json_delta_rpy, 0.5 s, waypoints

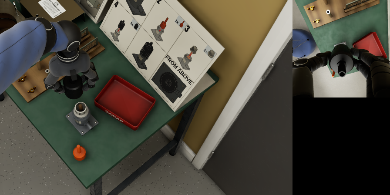R 795 219 177, 0 0 -100, 100 -1 0, 46, tips 0 -35 176, 15 33 178, -15 34 178. Base. Camera 701 -388 1376, 22 38 -90, 94 -34 8

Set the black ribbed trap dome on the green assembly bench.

{"arm": {"position": {"x": -11.1, "y": 54.4, "z": -89.4}, "rotation": {"roll": 0.3, "pitch": -0.2, "yaw": -9.2}, "grip": 0.21, "thumb": {"thumb_x": 0.0, "thumb_y": 24.3, "thumb_z": -7.6}, "index": {"index_x": 0.0, "index_y": -16.9, "index_z": -4.8}, "middle": {"middle_x": 0.0, "middle_y": -18.7, "middle_z": -5.2}}, "base": {"forward": 0.0, "left": -0.1, "turn_left": 0.0}}
